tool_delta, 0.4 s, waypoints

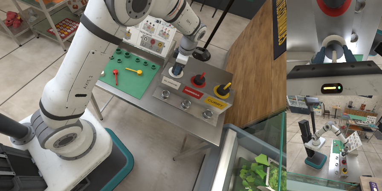R 227 533 495, 0 100 0, -38 0 -92, 51. Base. Camera 687, 7 85 52, 100 -9 0

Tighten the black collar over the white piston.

R498499500500500608490 B500500500
